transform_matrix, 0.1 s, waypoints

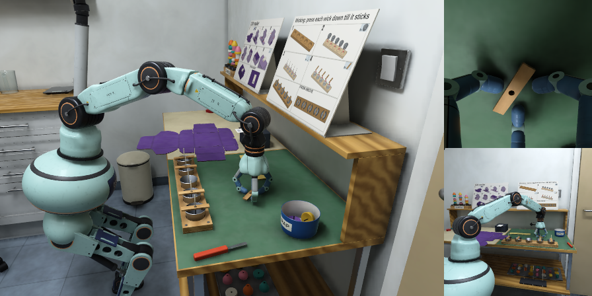R 521 -386 2, 0 0 -100, 72 -70 0, 39, tips 0 -27 132, 24 14 132, -23 14 133. Base. Camera 255 -1170 503, 19 91 -38, 98 -21 -1
matrix: 0.695 0.719 -0.003 0.521 0.719 -0.695 0.000 -0.386 -0.002 -0.002 -1.000 0.002; gripper: 0.039; thumb: 0.000 -0.027 0.132; index: 0.024 0.014 0.132; middle: -0.023 0.014 0.133
base: 0.000 0.000 0.000

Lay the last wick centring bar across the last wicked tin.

matrix: 0.703 0.711 -0.002 0.521 0.711 -0.703 0.000 -0.386 -0.002 -0.002 -1.000 -0.004; thumb: 0.000 -0.027 0.133; index: 0.024 0.013 0.133; middle: -0.023 0.013 0.133
